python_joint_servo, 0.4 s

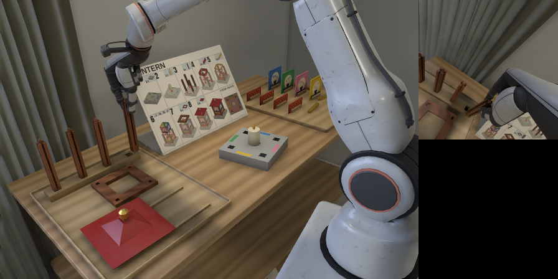R joints 9 24 86 -13 37 -4, 772 -96 201, 1 0 -100, 98 -21 1, 4, tips 21 47 176, 23 81 178, 9 63 93, -14 58 82, -31 58 75. Torso joints 474. Base. Camera 38 517 585, 51 -71 -49, -83 -56 -6
arm.servo_j([0.153, 0.424, 1.509, -0.231, 0.637, -0.062])
arm.gripper.move(0.004)
arm.move_thumb(0.021, 0.047, 0.176)
arm.move_index(0.023, 0.081, 0.178)
arm.move_middle(0.009, 0.063, 0.093)
arm.move_ring(-0.014, 0.058, 0.082)
arm.move_little(-0.031, 0.058, 0.075)
torso.move(0.474)
base.move(0.000, 0.000, 0.000)

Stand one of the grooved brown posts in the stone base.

arm.servo_j([0.242, 0.209, 1.779, -0.069, 0.580, -0.268])
arm.gripper.move(0.000)
arm.move_thumb(0.024, 0.071, 0.168)
arm.move_index(0.027, 0.059, 0.169)
arm.move_middle(0.009, 0.064, 0.089)
arm.move_ring(-0.014, 0.060, 0.079)
arm.move_little(-0.030, 0.059, 0.072)
